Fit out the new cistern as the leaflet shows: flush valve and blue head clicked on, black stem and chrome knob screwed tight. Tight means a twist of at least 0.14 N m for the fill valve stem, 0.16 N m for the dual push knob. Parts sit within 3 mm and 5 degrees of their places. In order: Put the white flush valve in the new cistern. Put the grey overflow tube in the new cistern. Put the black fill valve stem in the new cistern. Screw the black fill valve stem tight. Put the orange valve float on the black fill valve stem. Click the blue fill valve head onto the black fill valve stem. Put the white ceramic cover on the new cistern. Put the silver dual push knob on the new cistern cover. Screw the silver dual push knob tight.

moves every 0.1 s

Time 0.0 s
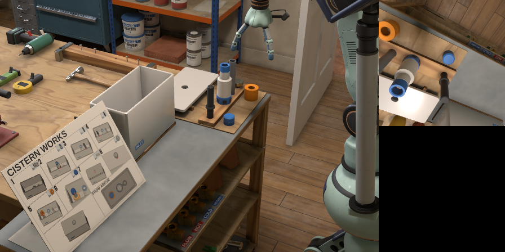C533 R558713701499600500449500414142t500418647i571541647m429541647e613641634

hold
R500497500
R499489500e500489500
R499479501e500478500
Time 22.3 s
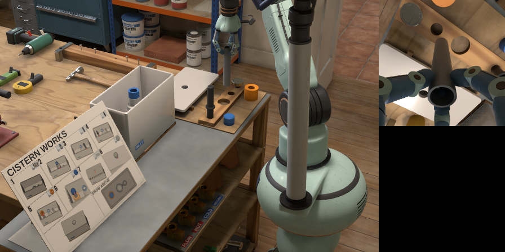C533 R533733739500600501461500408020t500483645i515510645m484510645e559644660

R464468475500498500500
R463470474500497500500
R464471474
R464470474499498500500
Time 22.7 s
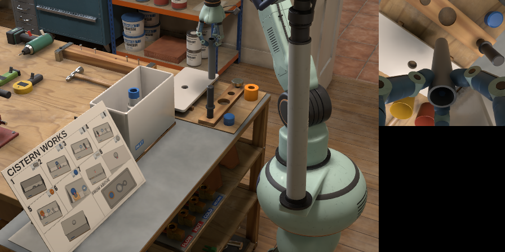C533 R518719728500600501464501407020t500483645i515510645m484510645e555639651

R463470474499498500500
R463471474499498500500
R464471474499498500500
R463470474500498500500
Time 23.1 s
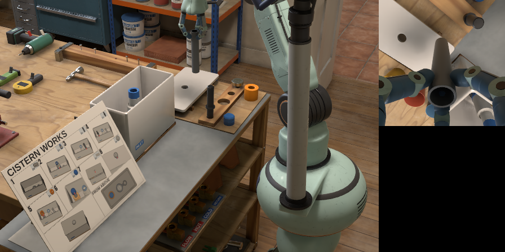C533 R502706716501600500467501406020t500483645i515510645m484509645e550637644

R463472474500498500500
R462475473499497501500
R460481472499497501500
R459489471
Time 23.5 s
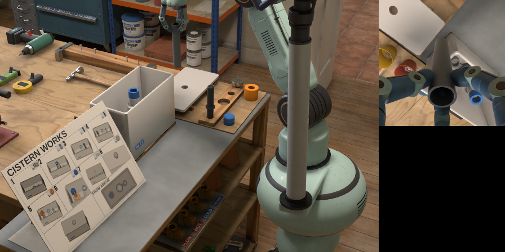C533 R485695704500600500471501404020t500483645i515510645m484509645e544638641

R459503471500498500500t500534476i460474460m542477459
R462518473500497500500
R468532478
R475541483499499501500
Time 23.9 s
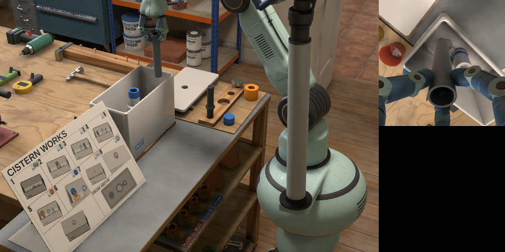C533 R469702692501600501474501404020t500483645i515509645m484510645e536641638

R480548486499499501500
R484549488500499501500
R486548489
R488544491500499500500
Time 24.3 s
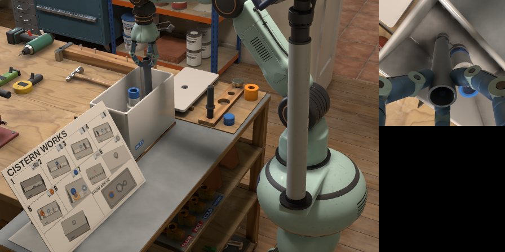C533 R461723687500600500475500403020t500483645i515509645m484510645e531644638

R492537494
R497526498
R501514500
hold
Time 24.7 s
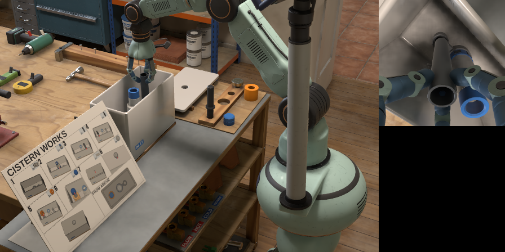C533 R459735685501600500476500403020t500483645i515509645m484510645e528647639

hold
hold
R499508501500500501500
R498516502499500502500
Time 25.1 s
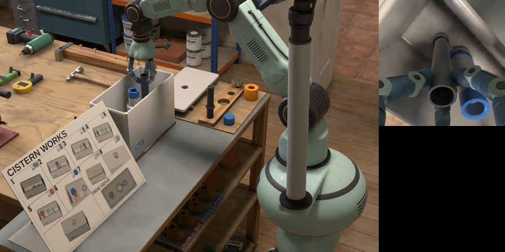C533 R459736686500600500476500403020t500483645i515509645m484510645e528648639

R499520502
R500519501
R500516500
R500512500
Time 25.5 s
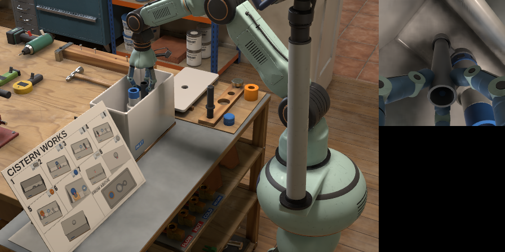C533 R459744686499600499476499403020t500483645i515509645m484510645e526650641

R500510500
R500508500
R500505500
hold
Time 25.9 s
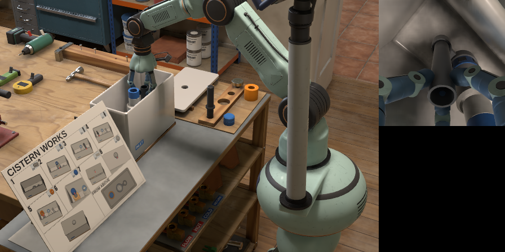C533 R459747686499600499476499403020t500483645i515509645m484510645e525651641

hold
Rt500519490i476485483m525486483
Rt500500501i499500500m501500500
Rt500498500i502501500m499501500
Rt500496500i503502500m497502500
Rt500494500i505503500m495503500
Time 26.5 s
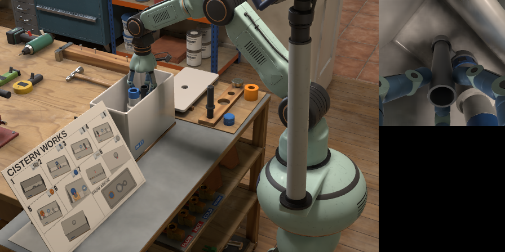C533 R459747686499600499476499403027t500479646i518511646m482512646e525651641

Rt500493500i506503500m494503500
Rt500495501
Ri503501501m498500501
R500493500
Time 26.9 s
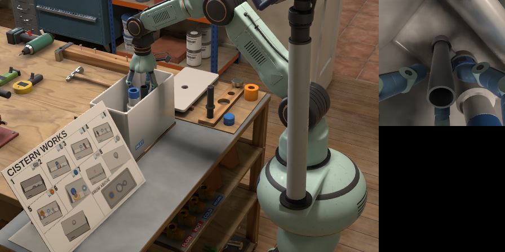C533 R459747686499600499476499403038t500473646i524514646m477514646e525651641

R500481500
R504469501t500498500i501501500m499501500
R511461502
R523462505500501500500t500499500
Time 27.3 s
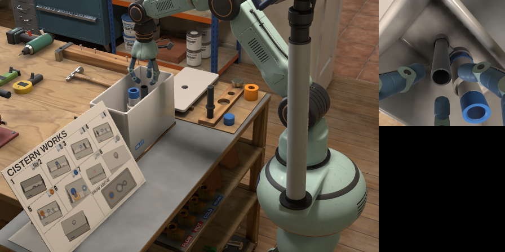C533 R462733687499600500475499403040t500471647i524514647m476514647e529646639

R537471508500503500500
R546483511500503499500
R550492512500503499500
R551499512500503499500
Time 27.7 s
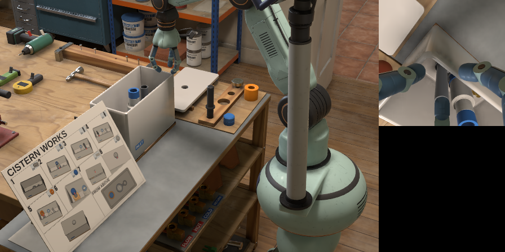C533 R482727692499600500471499404041t500472646i525514647m476514647e542637637

R551504511500503499500
R551510511500504499500
R549516511500504499500
R545522511500503499500
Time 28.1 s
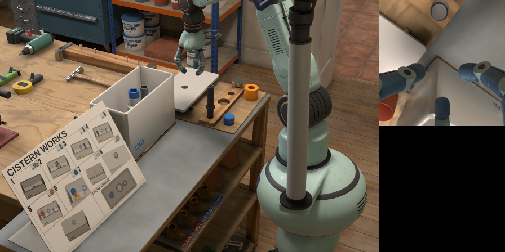C533 R504732696499600500466499406041t500472646i525514647m476515647e552632635

R541527509500502499500
R534526508501502499500
R524520505
R515512503500501500500
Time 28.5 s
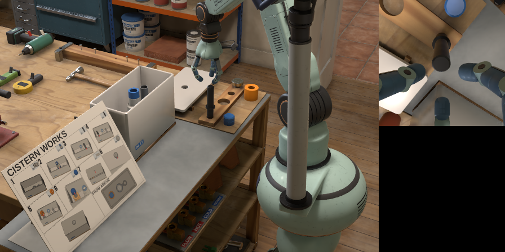C533 R517742700499600500463500407041t500472646i525514647m476515647e555632638

R507505501500501500500
hold
hold
R499512501500500499500
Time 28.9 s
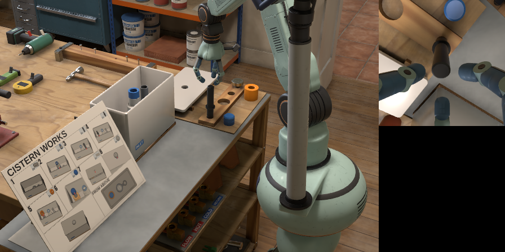C533 R518743700499600500463500407041t500472646i525514647m476515647e556632638

R500523501
R500527500500500499500
R500522500
R500513500
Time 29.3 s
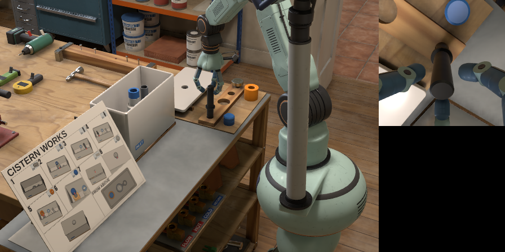C533 R518753700501600500463500407041t500472646i525514647m476515647e553635643

R500504500
hold
Rt500505500i496497500m504497500
hold
Rt500505500i496497500m504497500
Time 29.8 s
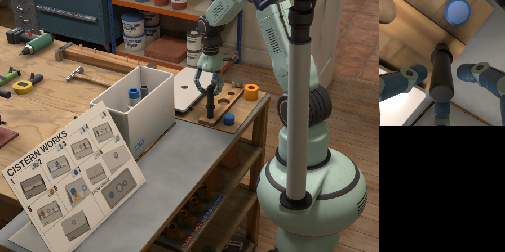C533 R518754700501600500463500407035t500475647i522513647m478513647e552635643

Rt500505500i495497500m505497500
Rt500505500i495498500m505497500
Rt500505500i495498500m505497500
Rt500505500i495497500m505497500
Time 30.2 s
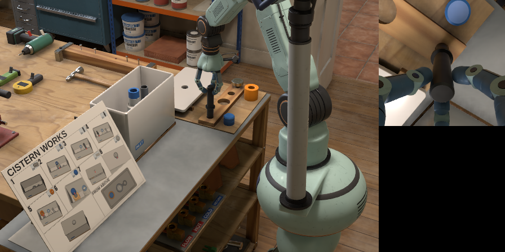C533 R518754700501600500463500407023t500481647i517510647m483510647e552635643

Rt500503500i495497500m501500500
Rt500503499i496497498m505497498
Rt500507496i491495494m510494494
Rt500508496i490494494m511493494
hold
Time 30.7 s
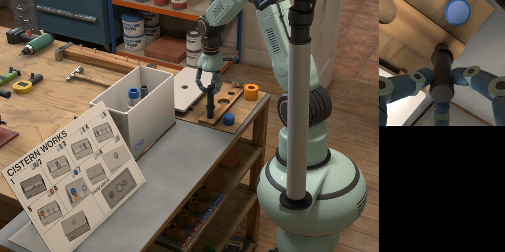C533 R518754700501600500463500407020t500482646i516509646m484509647e552635643

Rt500507497
Rm510495496
hold
R500498500
R500488500
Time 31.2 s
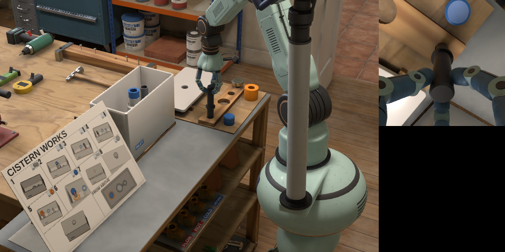C533 R518753700501600500463500407020t500482646i516509646m484509647e552635643

R499475499
R493465495
R486458491
R479457487m510494494
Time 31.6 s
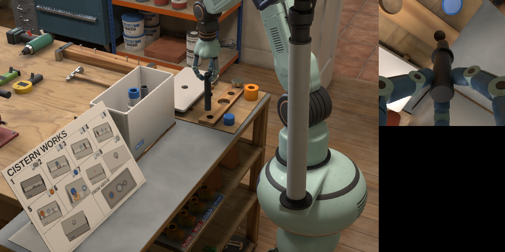C533 R514737697500600501463501407020t500482646i516509646m484509647e555631636

R474457484500501500500t500509496i489494494m512493493
R472459483i488493494m513492493
R471461483t500510495i487493493m513492493
R470461483
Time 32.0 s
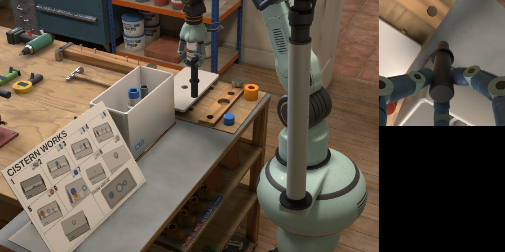C533 R501719690501600501462501407019t500482646i516509646m485509646e556628629

R470461482
R470461481
R469463481499501500500
R465468479
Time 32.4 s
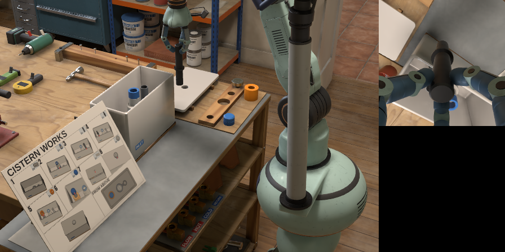C533 R488702681501600501461501408019t500482646i515509646m485508646e554628626

R462475477
R459484475
R457492473500501501500
R455500472
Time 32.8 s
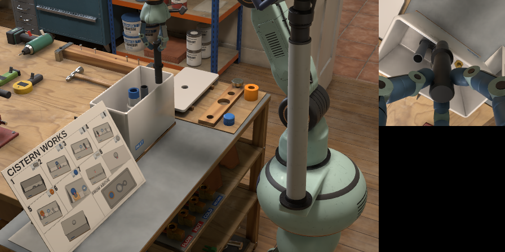C533 R470696670501600501461501408019t500482646i515509646m485508646e546631625

R456506473
R459517475
R462527477
R468536480
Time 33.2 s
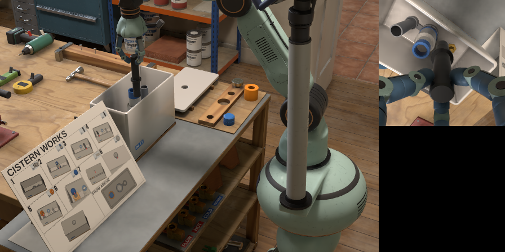C533 R453705659501600501460501408019t500482646i515509646m485508646e533638625

R474542484500501500500
R478545486
R479546486
R480544487
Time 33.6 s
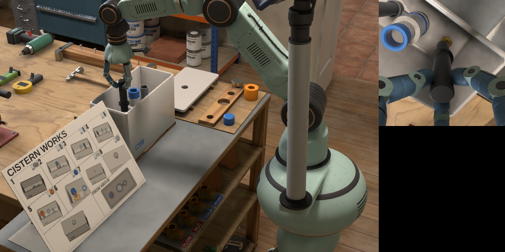C533 R443725653502600501460501408019t500482646i515509646m485508646e524645625

R483542490
R490535494
R498525498
R501512500
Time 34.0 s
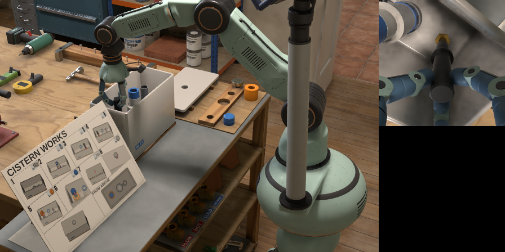C533 R439738651501600501460501409019t500482646i515509646m485508646e518650625

R501504500500500501500
hold
hold
R500507500
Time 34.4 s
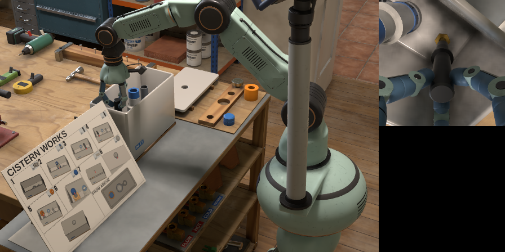C533 R439739651500600501460501409019t500482646i515509646m485508646e518650625

R501514499
R501516499
R500514500501500501500
R500512500
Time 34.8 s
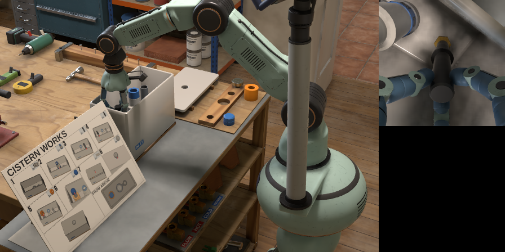C533 R440745651500600501460501409019t500482646i515509646m485508646e517651625

R500509500
R500506500
hold
hold
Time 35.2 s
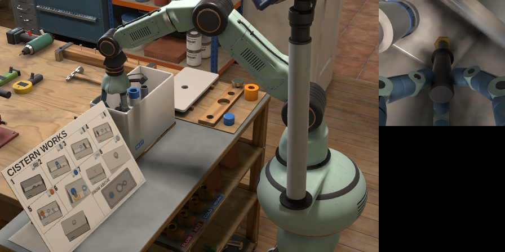C533 R440747651500600501460501409019t500482646i515509646m485508646e516652625

R500501501496500502500
R501501501491500504500
R501501501490500505500
R501501501490504504500i488492494
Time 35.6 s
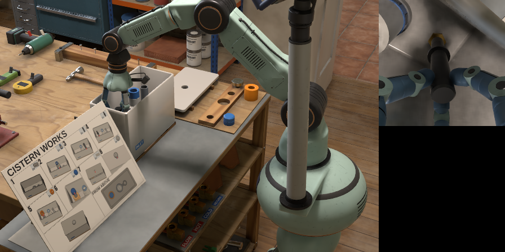C533 R440747651494599490459489409019t500483645i515509646m485509646e518651628

R500501500492523501500
R500502500494543496500
R500501499495552493500
R500501499496554493500
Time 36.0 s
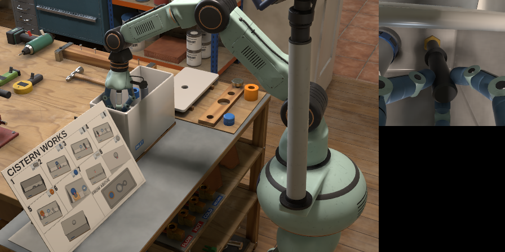C533 R440747651493599487414487451019t500483645i516509647m485510646e518651630

R500502499496555493500
R500501499495555493500i485492492
R499501500495555493500
R499501500496555492500
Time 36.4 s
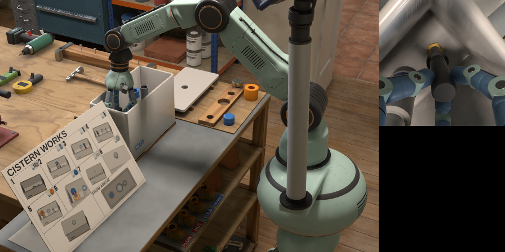C533 R440747651492599487405497531019t500483646i517508647m486509646e519651630

R500501499496554493500
R500501499496553493500i484493492m510491494
R500501500495554493500
R500501500495555493500
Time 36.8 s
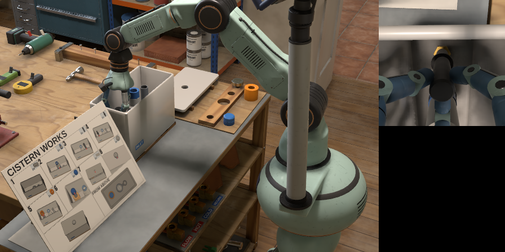C533 R440747651493599486458509590019t500482646i517508647m486509645e518651630

R500501500496554493500
R500501499496554493500
R500501499496555493500t500511495i485495493m509492495
R500501500496554493500
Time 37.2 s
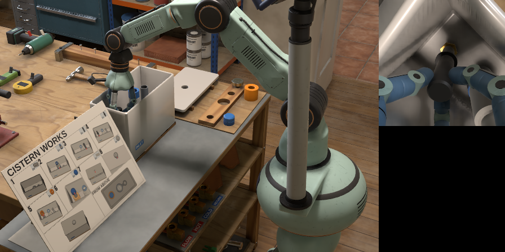C533 R440747651492599487536515592019t500481646i516508646m486508645e519651630

R500501499496554493500
R500501499495555493500
R500501499495554493500
R500501499496554493500
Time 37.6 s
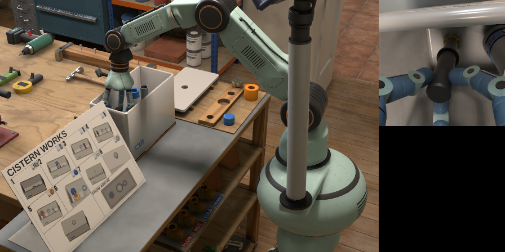C533 R440747651492599487593512535019t500481646i515508645m484508646e519651630

R500501499496554492500t500512495i488495495m512493494
R500501499496551493500t500509496i491496496m509494495
R500501499497532496500t500503499i497498499m503498499
R500501499499508499500t500498500i501500500m499500500
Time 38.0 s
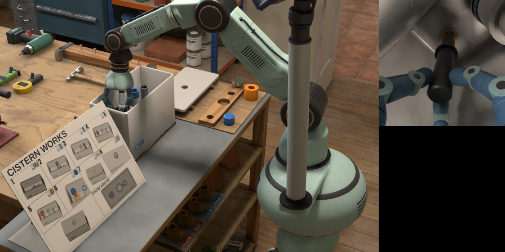C533 R440747651492599487597505478021t500481647i516509645m483508647e519651629

R500501500501480502500t500496500i502501500m497501500
R500501500503457505500i502501500m497502499
R500501500503447507500
R500500500503445508500m499501500
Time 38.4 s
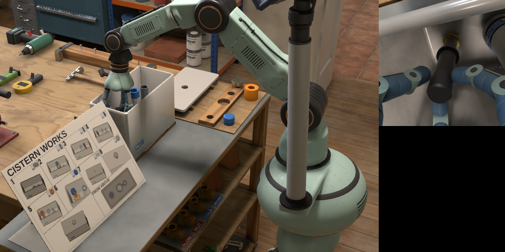C533 R440748651493599486592512538027t500478646i518510646m481509646e518651630

R499500501504446508500
R499500500504444508500
R500500500504444507500m500501500
R500500499504445507500i501501500
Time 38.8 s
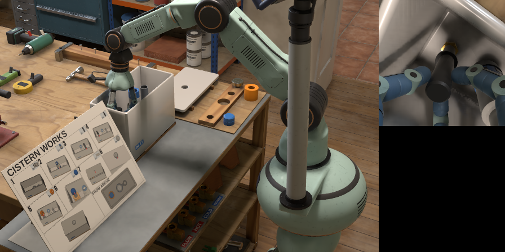C533 R440748651492599486532516593027t500478646i518510646m480510646e518651630

R500500498504445507500t500499500
R500500499504446507500t500499500
R500500501504445508500i501501501
R500500501504445508500
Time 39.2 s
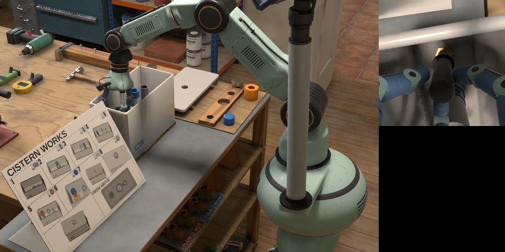C533 R440748651492599486453509588029t500477646i519511646m480510646e518651630

R500500500504445507500m499501500
R500500499504445507500i501500500
R500500500504445508500
R500500500504446508500
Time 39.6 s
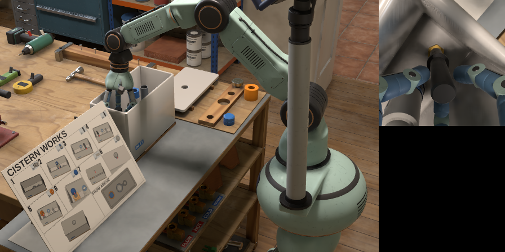C533 R440748651492599486403496525030t500477646i520511646m480511646e519651630

R500500500504445507500
R500501500504446507500
R500501499504445507500
R500500500504445507500
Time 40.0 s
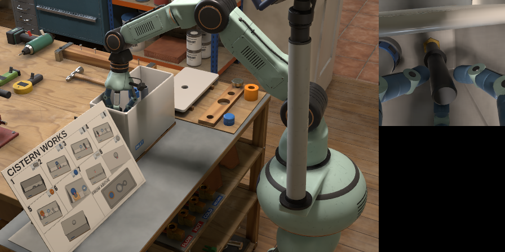C533 R440748651493599486417486446030t500477646i520511646m479511646e518651630

R500500500504445507500
R500500500504445508500
R500500500504446508500
R500500500504445508500
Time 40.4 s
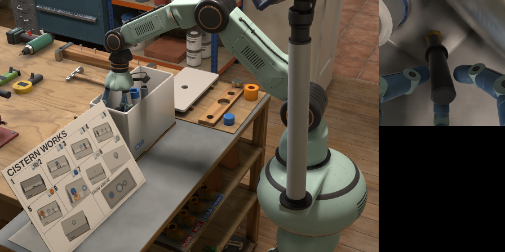C533 R440748651492599486485485402030t500477646i520511646m479511646e518651630

R500500500504445507500
R500500500504446507500t500505500i496498500m504498500
R500500500504446508500
R500500500504450507500
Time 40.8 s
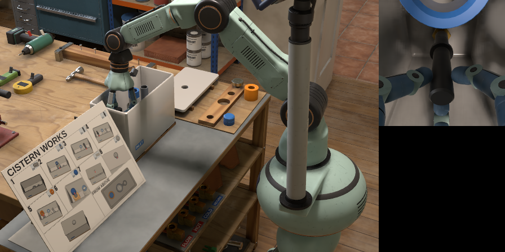C533 R440748651492599486562494422024t500481647i517510646m482510646e518652630

R500500500503469504500t500505500i496498500m504498500
R500500499501489502500t500499500i496498500m500501500
Rt500501500i499500500m501500500
R500500500500500500500t500505497i495497497m506497497
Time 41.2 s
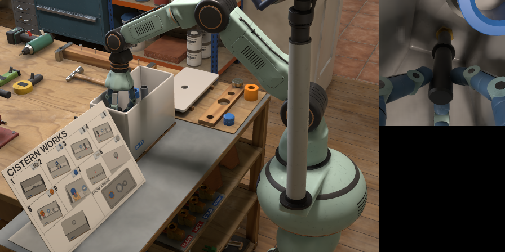C533 R440748651492599486575497434023t500480647i516509647m482510647e519651630

Rt500510496i491494495m511494495
R500500500500504499500t500509496i492495495m509495495
R500500500498523497500i492495496m509495496
R500500499497543494500i491495496m509494496
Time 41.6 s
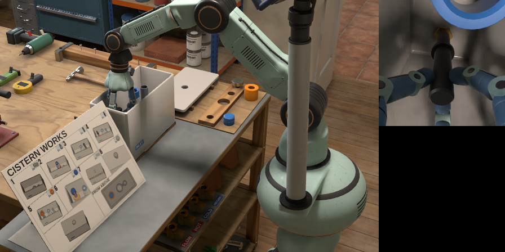C533 R440748651492599486558493419020t500482646i516508646m485510646e518651630

R500500499496552493500m508493496
R500500499496554493500t500509496i488495494m509492495
R500500500496555493500t500510496i487494493m510491494
R500500499496555492500t500511495i486494492
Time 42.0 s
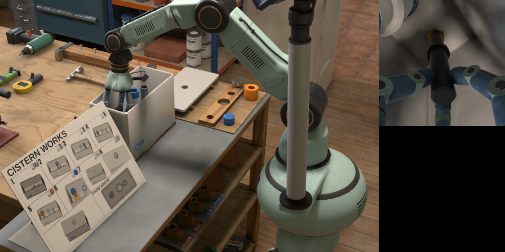C533 R440748651492599487480485403020t500482646i516508646m485510646e518651630

R500500499496555492500m510490494
R500500499495555493500
R500500499495555493500
R500500500496554493500
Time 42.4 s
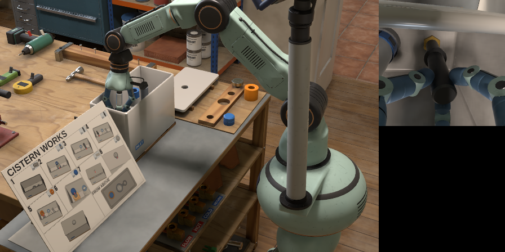C533 R440748651492599487414487450019t500482646i516509646m485510646e518651630

R500500500496555492500
R500500499495554493500
R500500500495555493500
R500500500495554493500
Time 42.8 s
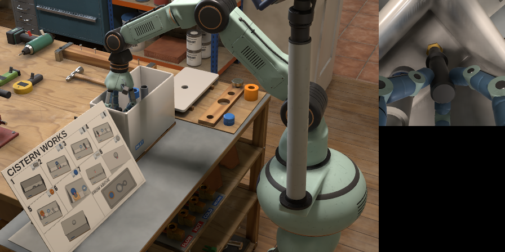C533 R440748651492599487404496529019t500482646i516508646m486509645e518651630

R500500499495555492500
R500500500496555492500i486494493m508490495
R500500500496555493500
R500500499496555493500
